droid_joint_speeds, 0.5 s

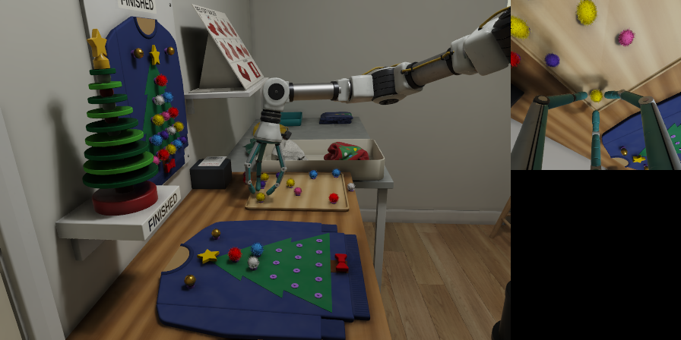R joints 57 50 -53 73 -105 80 84, 643 -296 866, 16 20 -97, -36 92 13, 40, tips 0 -26 200, 23 13 200, -23 13 199. Torso joints 385. Base. Camera 466 717 1281, 17 -93 -32, -98 -16 -6

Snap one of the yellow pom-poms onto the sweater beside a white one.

[-0.04, -0.01, -0.01, -0.02, -0.01, -0.05, -0.01, 0.84, 0.000, 0.015, 0.000, -0.015, -0.006, -0.001, 0.012, -0.007, 0.000, 0.000, 0.000, 0.000, 0.000]
